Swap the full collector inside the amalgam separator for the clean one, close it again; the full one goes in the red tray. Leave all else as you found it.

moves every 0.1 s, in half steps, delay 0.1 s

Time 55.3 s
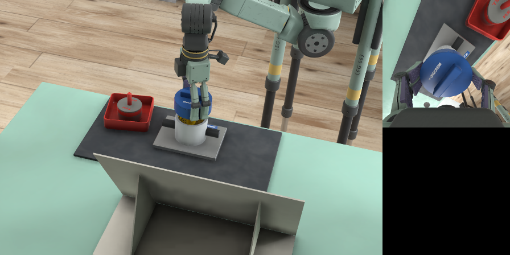C540 R514750571501600500469500595095e523715657

hold
R498514499
R498526499
R498530499
R500526500
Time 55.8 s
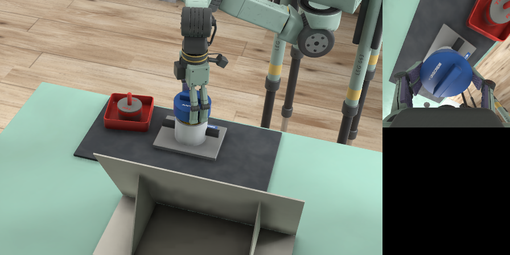C540 R514753571500600500469500595095e523716657

R500520500
R499516502
R499510502
R500504500
hold
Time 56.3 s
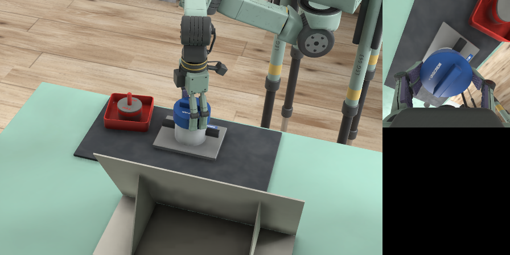C540 R514758571500600500469500595095e522719658

hold
R500502500500516500500
R500502500500538500500
R500502500500568500500
R500504500500592500500
R500504500500604500500
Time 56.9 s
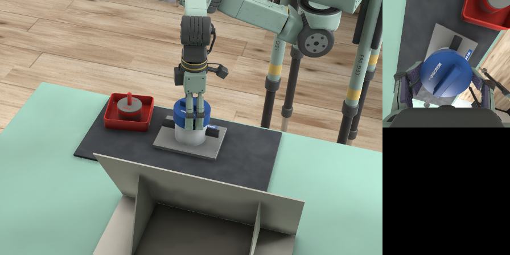C540 R514758571500600500496500600095e522717659

R500504500500604500500e508484503
R500504500500606500500e503494502
R500504500500606500500
R500504500500606500500e498502499
R500504500500606500500
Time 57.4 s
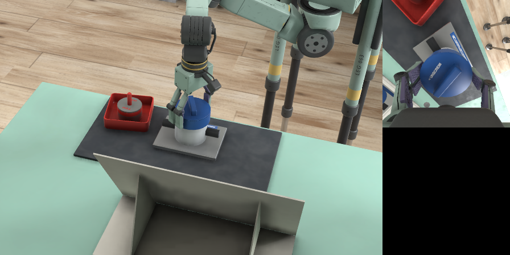C540 R514758571500600500580500560095e524713660

R500504500500606500500e497506498
R500504500500606500500e497508498
R500504500500608500500
R500504500500606500500e498502499
R500504500500606500500
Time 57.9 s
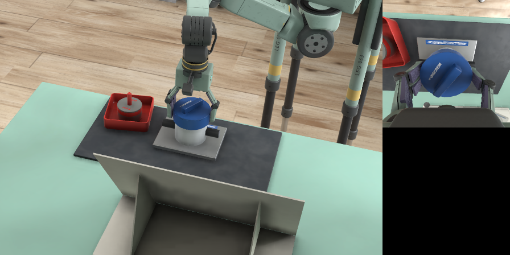C540 R514758571500600500597500477095e524713660

R501504498500606500500e497506498
R498504499500606500500e497508498
R498504499500608500500
R498504499500606500500e498504499
R498504499500606500500
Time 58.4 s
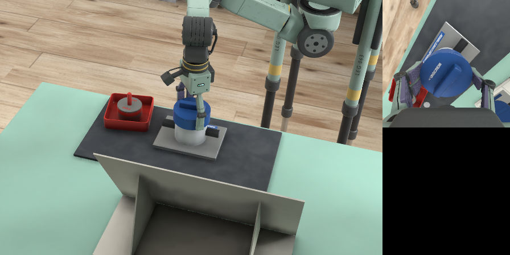C540 R514758571500600500526500404095e524713659

R498504499500608500500e496508499
R498504499500602500500e496510499
R498502499500580500500
R498502499500550500500
R498500499500526500500
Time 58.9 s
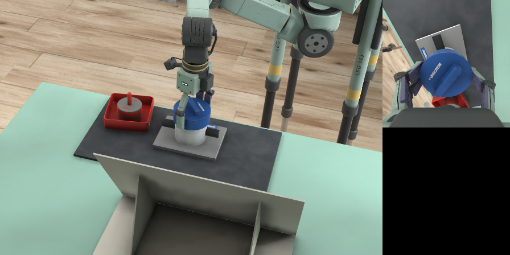C540 R514758571500600500445500417095e524713659

hold
hold
R500502500500500500510
hold
hold
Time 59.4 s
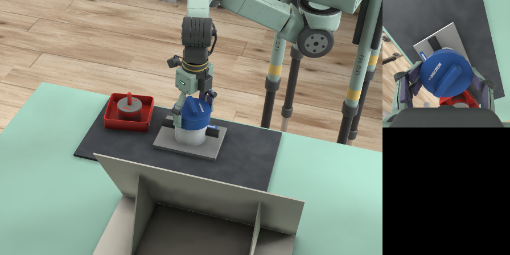C540 R514758571500600500432500427095e525712659

hold
R500498500500494500500
R500500500500472500500
R500500500500444500500
R500500500500416500500
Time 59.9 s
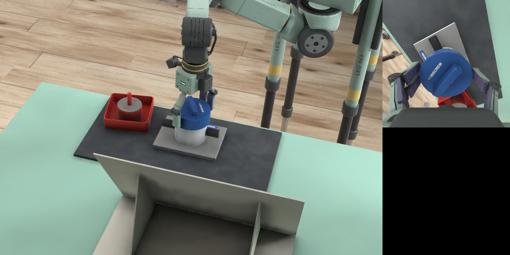C540 R514758571500600500438500422105e524713659

R500500500500398500500
R502500501500390500500
R502500501500386500500
R500500500500386500500
R499500502500390500500
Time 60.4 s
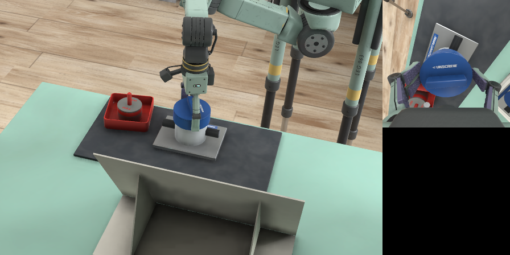C540 R514758571500600500524500403105e522719658

R499500502500390500500
R499500502500386500500e498504499
R500500500500388500500
R500500500500388500500e500500497
R500502500500390500500e502492501
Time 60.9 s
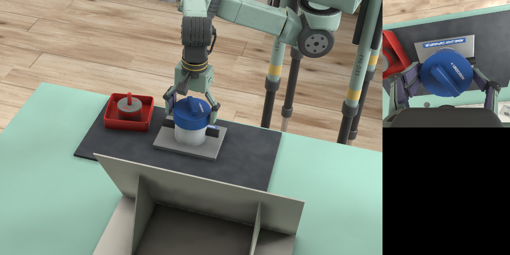C540 R514758571500600500592500460105e520723658

R498500499502390501500
R499498502500388500500
R498502499500388500500e502498501
R498500499500386500500
R500498500500386500500
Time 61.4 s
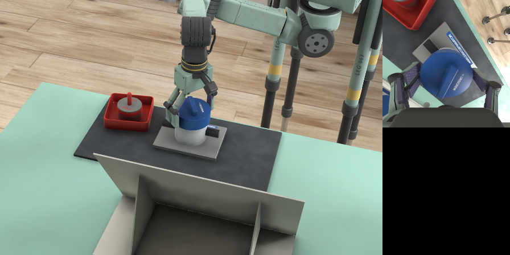C540 R514758571500600500582500557105e520723658

R500500500500386500500e502494501
R500502500502392501500
R500500500502406501500
R500500497500426500500
R498500499500458500500
